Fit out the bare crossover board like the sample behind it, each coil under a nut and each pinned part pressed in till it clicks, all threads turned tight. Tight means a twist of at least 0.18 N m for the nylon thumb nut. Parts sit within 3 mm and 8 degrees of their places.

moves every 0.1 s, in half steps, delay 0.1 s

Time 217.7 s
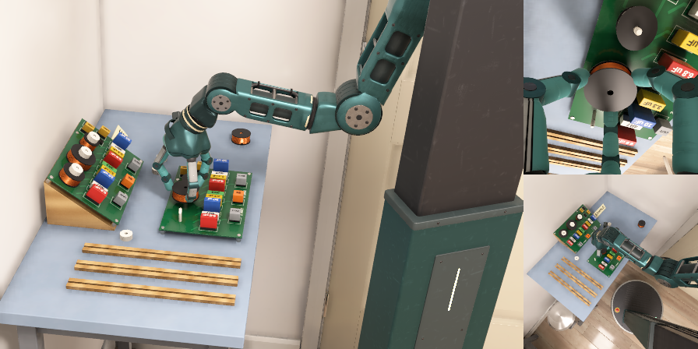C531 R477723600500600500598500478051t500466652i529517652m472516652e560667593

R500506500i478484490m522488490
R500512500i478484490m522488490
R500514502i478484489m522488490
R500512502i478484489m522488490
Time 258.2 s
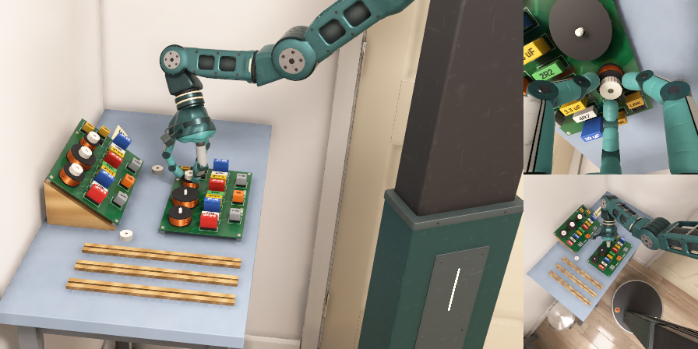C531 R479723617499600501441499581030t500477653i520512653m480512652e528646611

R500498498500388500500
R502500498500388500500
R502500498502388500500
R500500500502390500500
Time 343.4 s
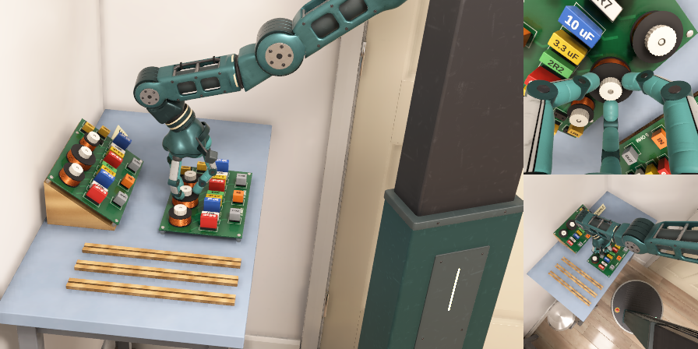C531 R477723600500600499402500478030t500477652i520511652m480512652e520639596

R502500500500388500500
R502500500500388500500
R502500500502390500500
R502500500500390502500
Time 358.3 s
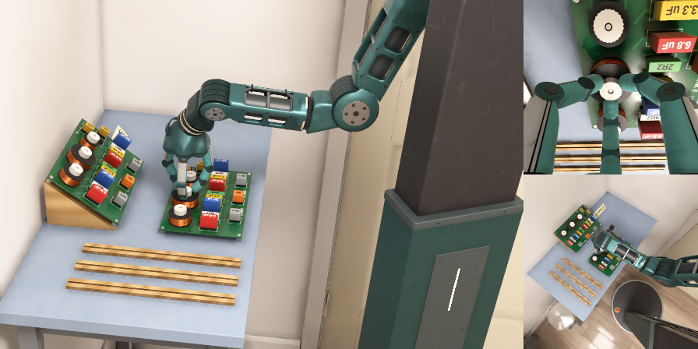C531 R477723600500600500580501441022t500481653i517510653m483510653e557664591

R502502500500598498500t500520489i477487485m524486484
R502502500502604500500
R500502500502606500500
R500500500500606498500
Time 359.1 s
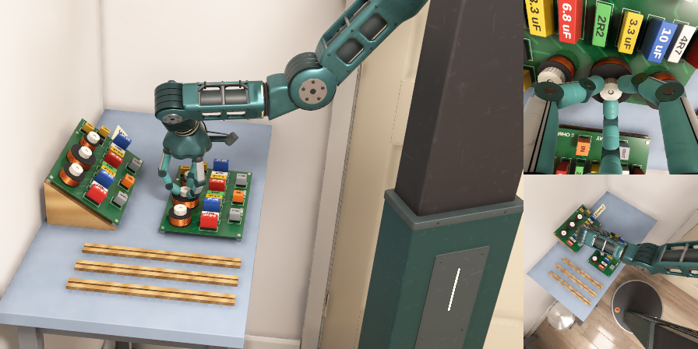C531 R477724600500600500452500412018t500483651i515509651m484509651e533651589

R500500500498604500500
R500500500498604500500
R500500502500604500500
R500500502500604500500
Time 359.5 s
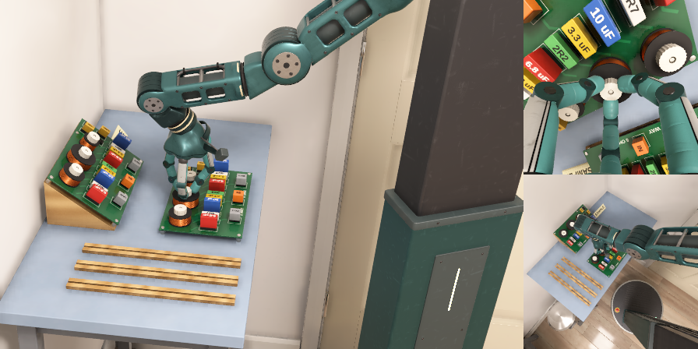C531 R477724600499600500404499471018t500483651i515509651m484509651e522641594

R500500502498604500500
R500500502498604500500
R500500502500604500500
R500500502500604500500
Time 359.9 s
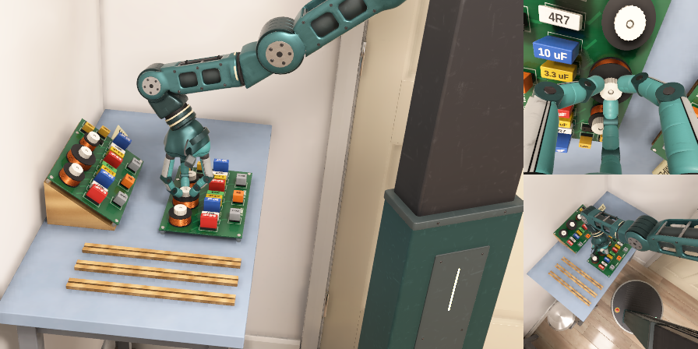C531 R477724600500600500411500546018t500483651i515509651m485509651e522641600

R500500502500606502500
R502500502500604502500
R502500502500604502500
R502500502500606502500
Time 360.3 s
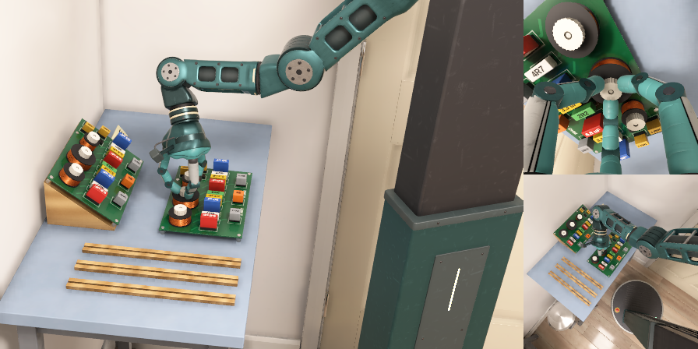C531 R477724600501600500468500595018t500483651i515509651m485509651e534651603

R502500502500606502500
R502500502502606502500
R502500502502606502500
R502500502502606502500
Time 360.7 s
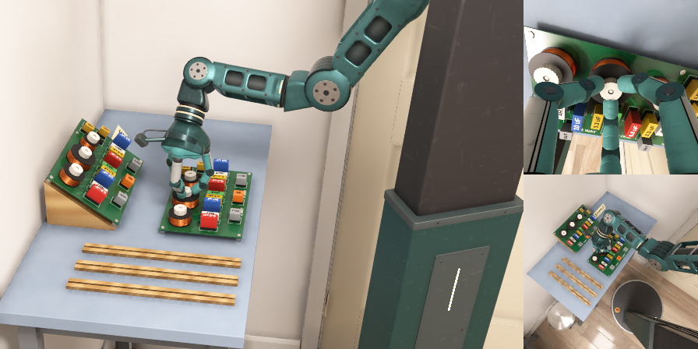C531 R477724600501600500544500590018t500483651i515509651m485509651e548660601

R504500501502606502500
R504500501502604502500
R504500501503572504500
R502500502503532504500i476486485m521487487
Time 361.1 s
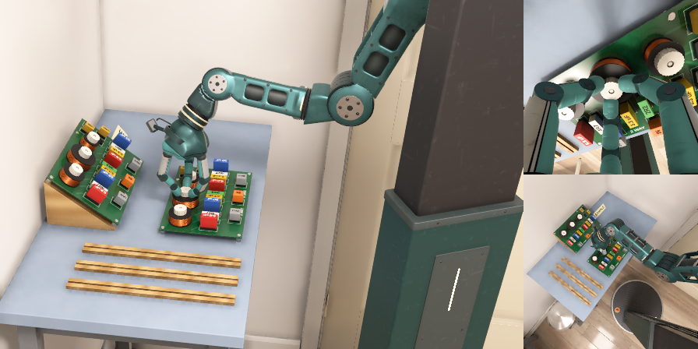C531 R477724600501600499594499535018t500483651i516509651m485508651e558664596

hold
hold
Rt500516492i480488488m518489489
Rt500507497i491495496m508495496
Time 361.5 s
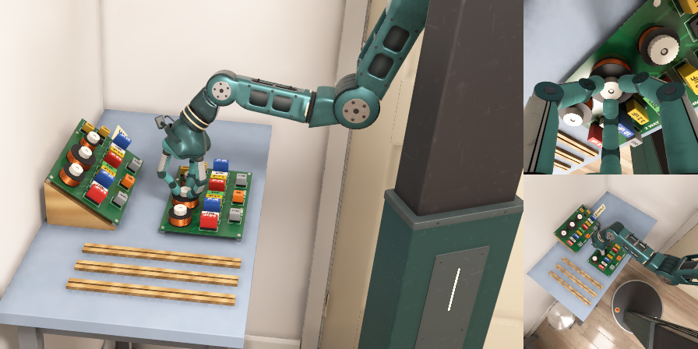C531 R477724600500600499598500522018t500483651i516509651m485509651e560665596

Rt500499500i500500501m500500501
Ri501501500m499500500
Rt500499500i502501500m499501500
Rt500499499i502501499m498501499
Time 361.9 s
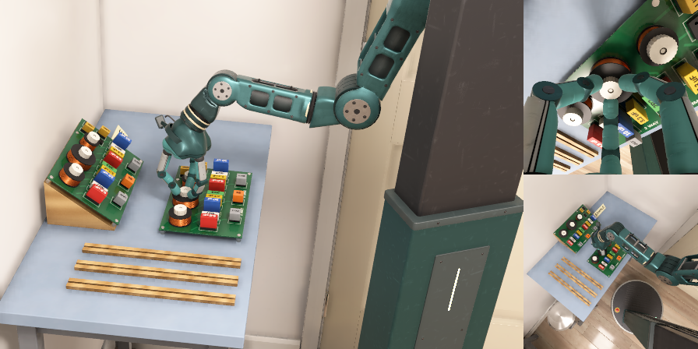C531 R477723600500600500598500522022t500481652i517510652m484509652e560665596

Rt500499499
hold
R500500502500498500500
R500498502500488500500
R500496500500472500500
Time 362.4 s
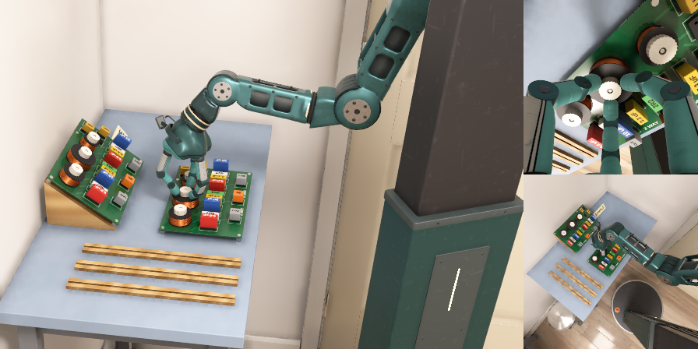C531 R477724600500600500597500523026t500479651i518511651m482510651e560665595

R498496500500448500500
R500498500500426500500
R500500500500414500500
R498500502500414500500
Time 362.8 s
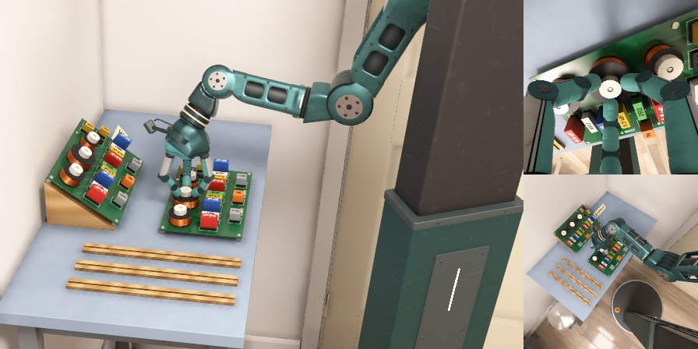C531 R478723600500600500578500562026t500479651i519511651m482510651e557664598

R498498502500414500500
R498498500500412500500
R500500500500412498500
R500500500500414498500t500499501i501500501m499501501
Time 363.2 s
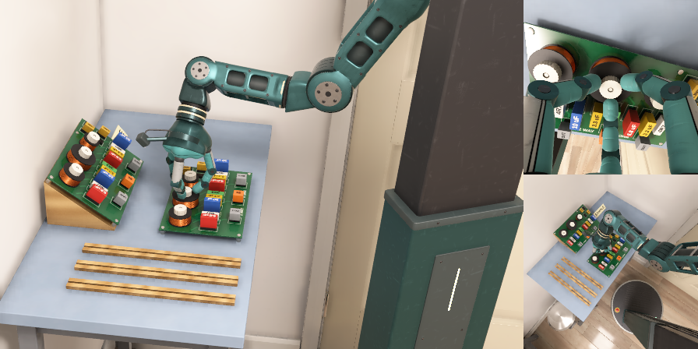C531 R477723600500600501525500597026t500479651i519511651m482510651e547659601

R500500500500442500500t500502501i498499501m502499501
R498502500500476500500t500503501
R500504500t500504500i496498500m503498500
R502502500500504500500t500499500i496498500m504498500
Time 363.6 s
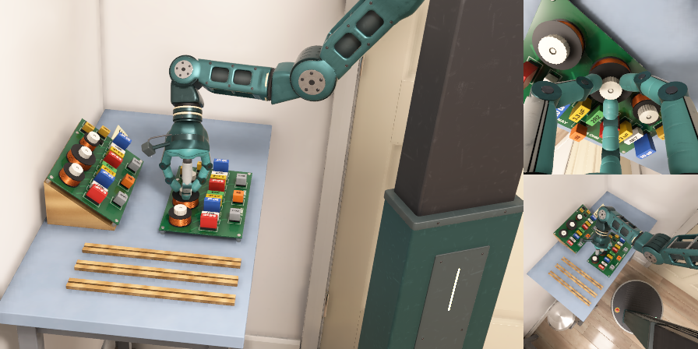C531 R477723600500600500490500599023t500480652i518510652m483510652e539655603

R500502502500534500500t500506497i492495496m508495496
R500504502500572500500t500514493i483490490m517490490
R502502500500592500500t500521490i476486484m524486484
R502500500500600500500
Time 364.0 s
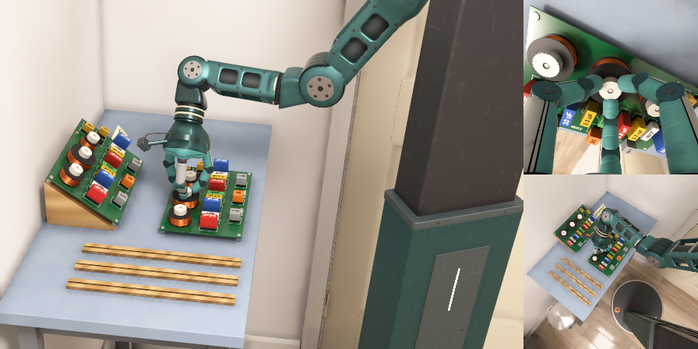C531 R477724600500600500523500597019t500482651i515509652m485509651e544657602

R500500500500600500500t500519490m522487485
R498502500500600502500m521488486
R500502500500600502500
R500500502500598502500
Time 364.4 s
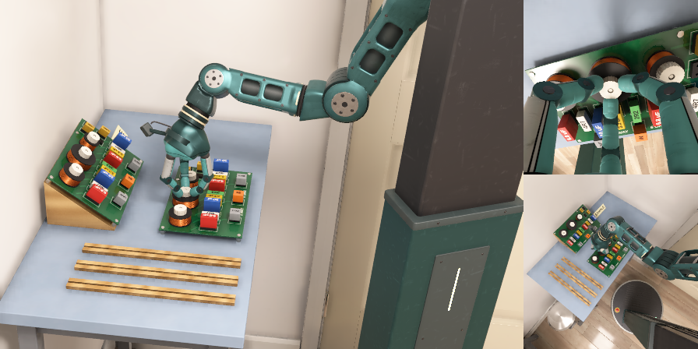C531 R478724600501600500582500557018t500482652i516509652m486508651e555663598

R496500503500566502500m519489488
R498500502500528502500
hold
hold
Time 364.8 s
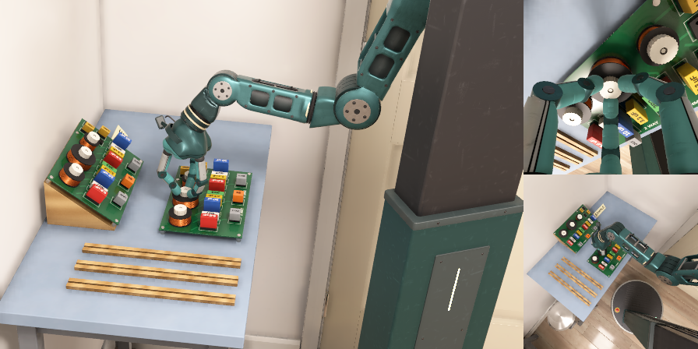C531 R477724600499600499598501522018t500482652i515509652m486508651e560665596

Rt500516492i481488488m518489489
Rt500507497i492495496m508495496
Rt500499500i500500501m500500501
Rt500499500i501501500m499500500
Rt500498500i501501500m499501500
Ri502501499m499501499
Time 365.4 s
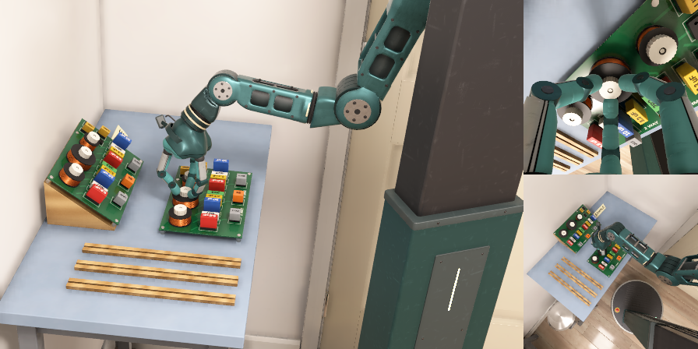C531 R477723600499600500598501522022t500480652i517510652m484509652e560665596

R500502500t500496500i504502500m497502500
Rt500495500i504503500m495503500
Rt500496500m495503500
R502500500500500498500i503502501m495503501
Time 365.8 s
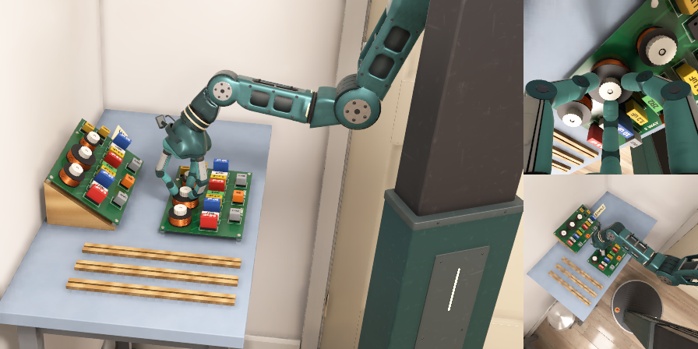C531 R477724600499600500598501522030t500475652i520511652m480511652e560665596

Ri503502501m498501501
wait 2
R500500500
R500498500
R500484500
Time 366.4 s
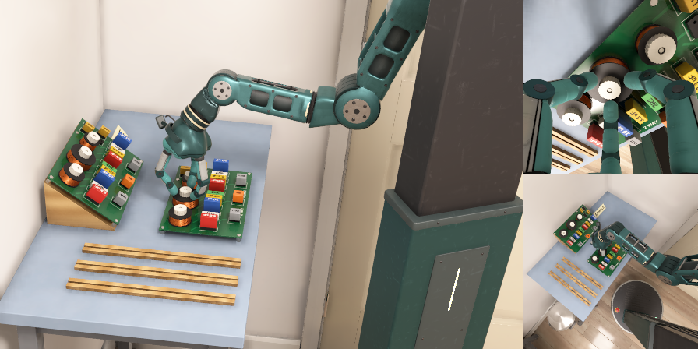C531 R478723600500600500598500522035t500474652i523513652m478513652e560665596

R500468500t500498500i502501500m498501500
R520460509t500492501i506504500m493504500
R548462519t500487501i511506500m489507500
R575472531t500486500i512507500m487507500
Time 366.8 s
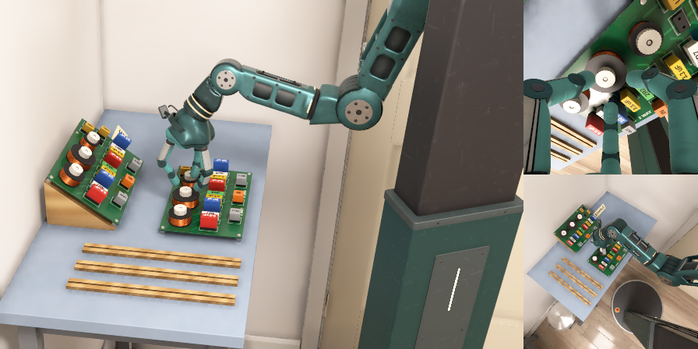C531 R480717601500600500598500522044t500470653i526515653m474515653e562665596

R590482538
R599486541
R599488541
R599490541
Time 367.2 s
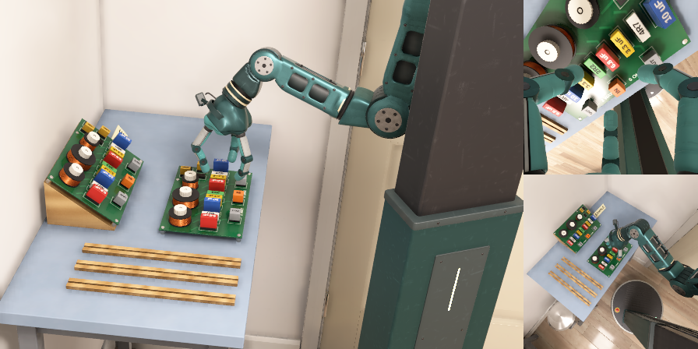C531 R500713609499600500598501522068t500458652i536521653m463521653e577668595

R599490541
R599490541
R597490541
R593490540
